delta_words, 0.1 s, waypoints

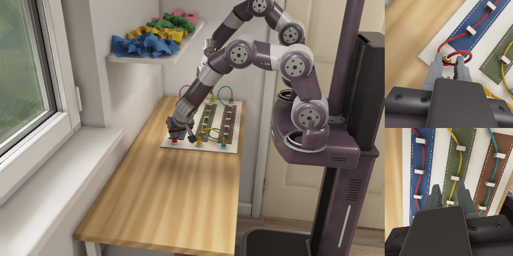R 66 582 1518, -5 96 26, 98 0 18, 30. L -66 653 1226, -22 78 59, 94 -1 35, 24. Base. Camera 713, 0 46 89, 100 0 0

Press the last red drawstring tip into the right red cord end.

R down 1 away 1 tipaway 0 L left 4 up 13 away 6 tipnear 8 tipright 3 close 5 B501500499
